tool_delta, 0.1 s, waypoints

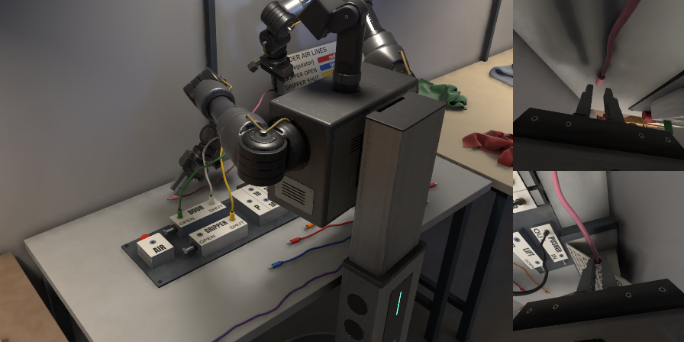R 74 724 1684, 8 95 31, -65 -18 74, 12. L -254 964 1445, -60 75 -28, 43 0 -90, 21. Base. Camera 1002, 0 53 85, 100 0 0

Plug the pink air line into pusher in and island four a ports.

R501500500500500500488 L515500517501500499500 B500500500
